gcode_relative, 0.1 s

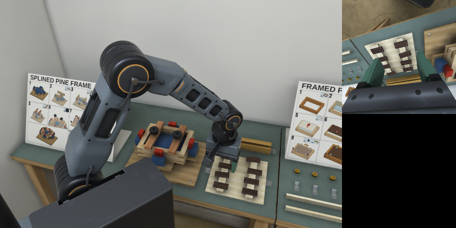R -9 -412 162, 0 1 -100, 83 55 0, 69. Base. Camera -496 62 882, 68 -41 -61, -55 -84 -4

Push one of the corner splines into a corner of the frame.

G91 G1 X-9.5 Y-16.0 Z-17.8 A-0.3 B-0.2 C0.9 S69.6
